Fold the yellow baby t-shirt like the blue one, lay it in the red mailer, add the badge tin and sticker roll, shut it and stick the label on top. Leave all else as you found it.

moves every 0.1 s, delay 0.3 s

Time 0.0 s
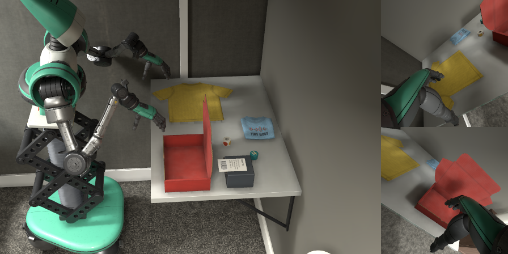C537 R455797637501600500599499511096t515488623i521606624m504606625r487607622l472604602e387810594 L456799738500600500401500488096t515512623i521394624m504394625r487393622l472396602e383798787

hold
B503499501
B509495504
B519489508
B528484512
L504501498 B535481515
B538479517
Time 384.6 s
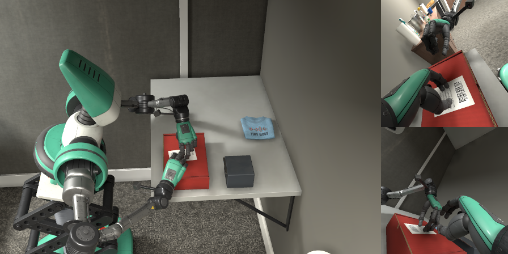C537 R486810598525542587528411535022t516528624i524565625m506565625r490541566l478539560e415796486 L491824627500600501468499595025t515474624i524434626m506434625r490460566l479461560e443818707

Li500501499
Lt499500501i501502500
Lm500497501
hold
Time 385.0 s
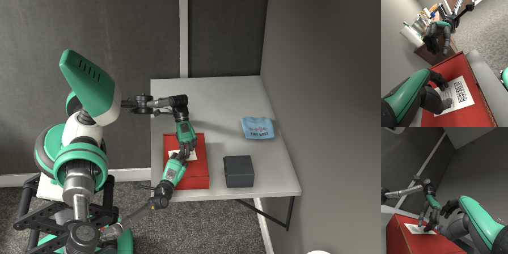C537 R486810598525542587528411535022t516528624i524565625m506565625r490541566l478539560e415796486 L491824628501600497468503595026t515473624i523431626m506434626r490460566l479461560e442820708

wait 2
L500500499
L498497499m500498500
L494495498t499502500
L490494498t500501500m500501500
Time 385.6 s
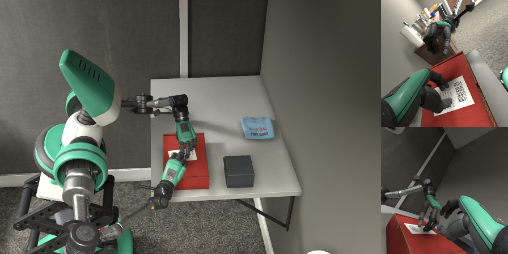C537 R486810598525542587528411535022t516528624i524565625m506565625r490541566l478539560e415796486 L491824628500600498468502595024t515472625i524433626m506433626r490460566l479461560e442820708

L486496498499500499500m500502500
L483498498t500499500
L484500498m500501499
L488500498
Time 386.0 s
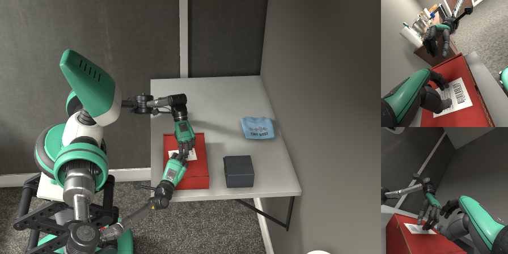C537 R486810598525542587528411535022t516528624i524565625m506565625r490541566l478539560e415796486 L489822627500600497468503595027t515474625i524433626m506431626r490460566l479461560e442819709

L492504498
L495507499
L498506500
hold
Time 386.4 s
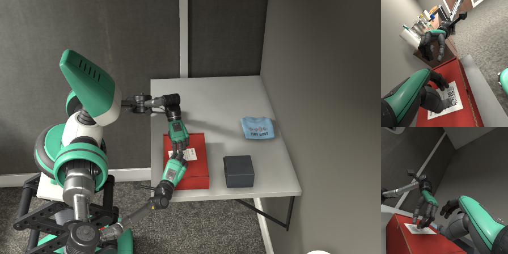C537 R486810598525542587528411535022t516528624i524565625m506565625r490541566l478539560e415796486 L483822626501600497468504595025t515473625i524433626m506433625r490460566l479461560e440820710

hold
Lt500501499
hold
L500502500
L499503500
L499504500
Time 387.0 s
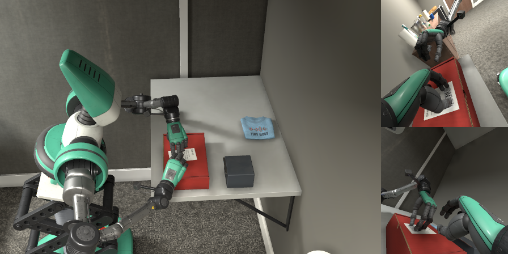C537 R486810598525542587528411535022t516528624i524565625m506565625r490541566l478539560e415796486 L482824626501600497468503595025t515473625i524433626m506433625r490460566l479461560e439821711

Lt501500501
L500504500
hold
hold
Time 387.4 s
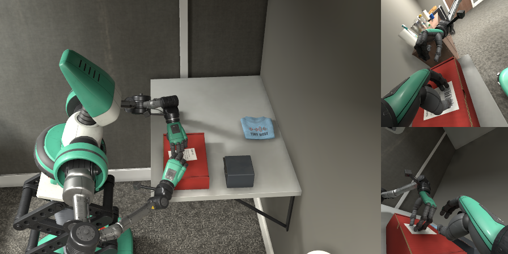C537 R486810598525542587528411535022t516528624i524565625m506565625r490541566l478539560e415796486 L482824626501600497468504595025t514473624i524433626m506433625r490460566l479461560e439822711

L500504500
hold
L500503499t502501501
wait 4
L500504500501500501500
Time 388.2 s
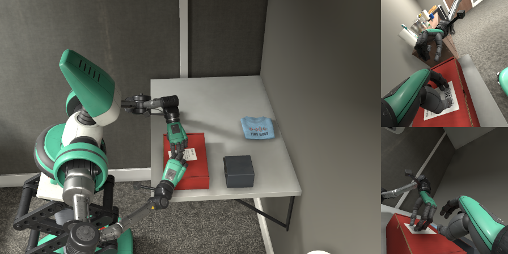C537 R486810598525542587528411535022t516528624i524565625m506565625r490541566l478539560e415796486 L482824626501600497468503595025t515473625i524433626m506433625r490460566l479461560e439821711

L500503500503500501500
L500503499504500501500t502501500
hold
L499503500501500501500
Lt499500500i500499500
L499504500
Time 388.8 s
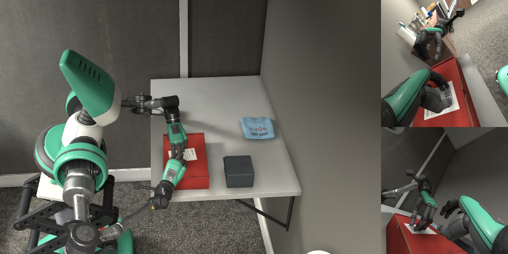C537 R486810598525542587528411535022t516528624i524565625m506565625r490541566l478539560e415796486 L482824626500600501468500595025t515473625i524434626m506433625r490460566l479461560e440820710

hold
Li500499500
L500504501t499499499
Lm500499501
hold
L500501501
L500497501
L500490501
L500483502
